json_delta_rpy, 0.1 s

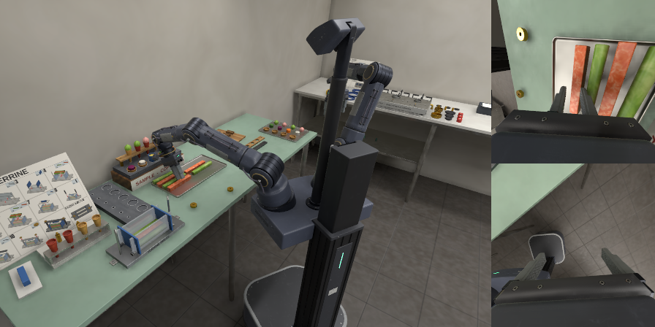R 386 -406 315, 0 0 -100, 0 -100 0, 110. L 499 443 45, -41 -24 -88, 77 44 -47, 26. Base. Camera -797 742 888, 77 -40 -50, -44 -90 3

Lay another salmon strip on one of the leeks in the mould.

{}
